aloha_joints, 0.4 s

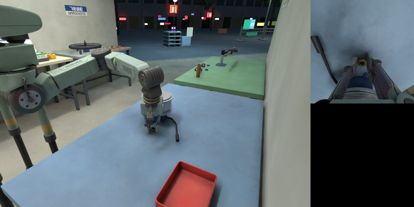R joints -69 104 89 108 84 96 41, 675 163 823, -4 19 -98, -98 -19 0, 25. Torso joints 570. Base. Camera 851 -433 1234, -24 87 -43, 96 26 0
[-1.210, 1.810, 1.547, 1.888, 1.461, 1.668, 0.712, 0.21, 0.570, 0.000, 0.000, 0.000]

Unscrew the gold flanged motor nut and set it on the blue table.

[-1.211, 1.815, 1.540, 1.886, 1.454, 1.673, 0.714, 0.00, 0.570, 0.000, 0.000, 0.000]
